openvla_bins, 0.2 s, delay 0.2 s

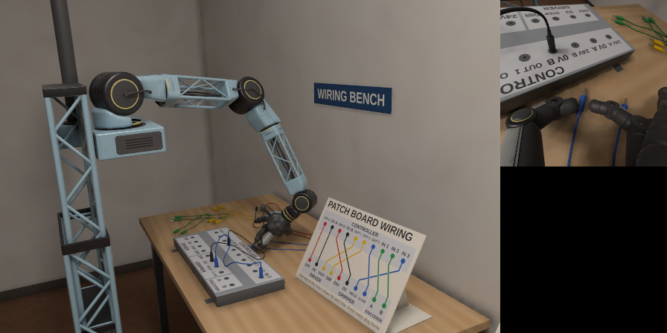R 23 309 1829, -67 64 38, 15 -38 91, 16, tips 0 -21 158, 30 125 157, 0 19 160, -30 124 157. Base. Camera 765, -5 -97 -24

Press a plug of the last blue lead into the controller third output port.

128 132 129 128 128 128 28 128 128 128 128 128 128 128 128 128 128 128 128 128 128 128
